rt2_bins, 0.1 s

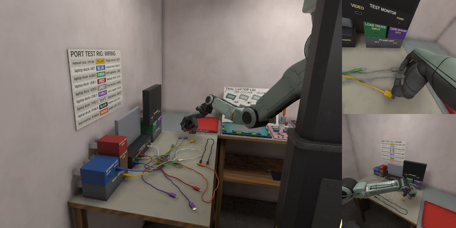R 579 526 47, -22 16 -96, 61 80 -1, 17, tips 22 31 129, 23 82 130, 8 52 90, -13 48 80. Base. Camera -743 310 545, 94 23 -27, 24 -97 1

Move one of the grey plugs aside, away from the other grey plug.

0 140 125 125 128 128 132 217 128 128 128 128 128 128 128 128 128 128 128 128 128 128 128
